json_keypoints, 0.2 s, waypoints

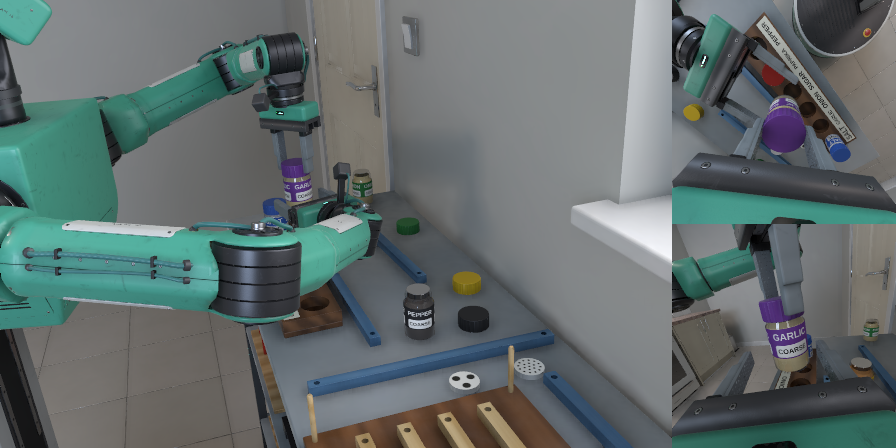R 484 192 201, -49 87 0, 87 49 0, 85. L 477 219 265, 1 0 -100, -82 58 -1, 52. Base. Camera 585 -1003 639, -3 92 -38, 100 0 -9
{"right": {"points": [543.2, 88.0, 201.3, 438.5, 166.5, 201.1, 529.4, 218.1, 200.8]}, "left": {"points": [475.8, 218.6, 384.7, 447.8, 240.2, 264.4, 506.8, 198.3, 265.0]}, "base": [0.0, 0.0, 0.000]}

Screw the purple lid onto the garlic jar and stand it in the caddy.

{"right": {"points": [522.7, 123.2, 201.4, 418.0, 201.8, 201.1, 509.0, 253.4, 200.8]}, "left": {"points": [469.4, 213.3, 384.7, 443.6, 229.8, 264.4, 497.8, 198.0, 264.9]}, "base": [0.2, 0.5, 0.000]}
